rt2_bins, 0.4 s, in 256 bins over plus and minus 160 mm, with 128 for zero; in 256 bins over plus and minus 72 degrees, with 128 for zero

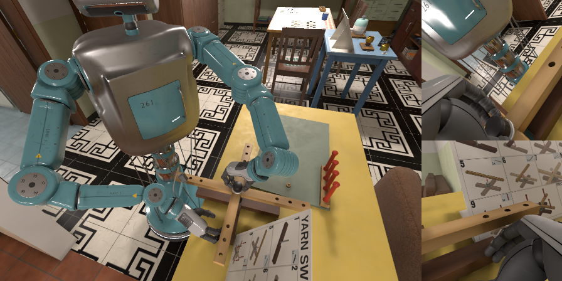R 519 -43 31, 13 68 -72, 99 -17 1, 39, tips 15 20 124, 21 74 126, 4 74 125. L 491 72 108, 0 0 -100, 93 36 0, 27, tips 16 -24 124, 22 -67 125, 4 -67 125. Base. Camera 759 -207 678, -60 41 -69, 59 81 -4

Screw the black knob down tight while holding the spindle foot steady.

0 128 128 128 128 128 128 152 128 128 128 128 128 128 128 128 128 128 128 128 128 128 171 149 128 133 128 128 123 128 128 123 128 128 128 128
